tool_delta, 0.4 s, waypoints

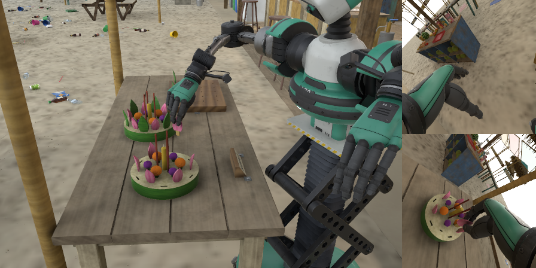R -73 463 1015, -30 95 -6, -37 -17 -91, 5, tips 15 37 124, 23 57 126, 6 57 125, -10 42 59, -22 41 54. L 271 331 497, 1 100 0, 71 0 70, 96, tips 15 12 123, 21 -106 124, 4 -106 125, -13 -107 122, -28 -104 102. Base. Camera 612, 0 45 89, 100 0 0

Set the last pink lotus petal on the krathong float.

R515493560502498509495t501505499i500498500m500499500r500499501l501499501 L500499500 B500501501
